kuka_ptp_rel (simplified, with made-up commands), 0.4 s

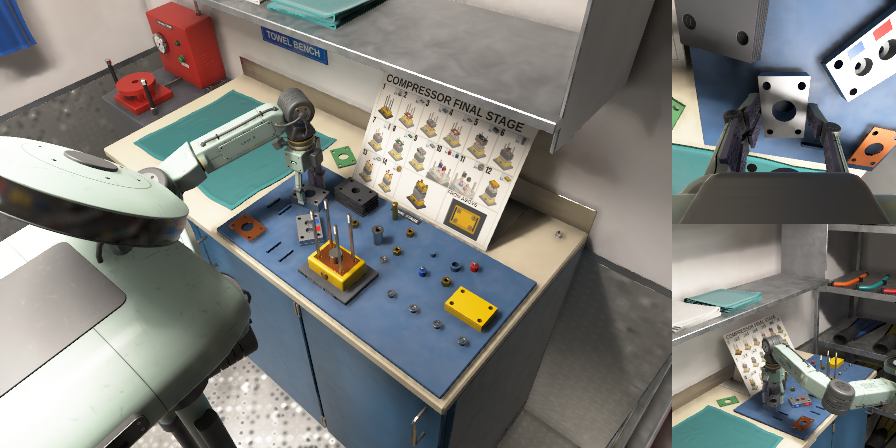R joints -75 102 77 97 -103 -101 56, 685 217 49, 0 0 -100, -99 -17 0, 58. Torso joints 617. Base. Camera 16 -549 912, 50 51 -70, 65 -75 -9

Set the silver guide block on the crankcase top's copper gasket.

PTP_REL {A1 -0.41, A2 4.07, A3 -4.14, A4 2.43, A5 -5.41, A6 -2.40, A7 -2.22}
GRIP(47.7)
SET_torso({t1 -1.2})
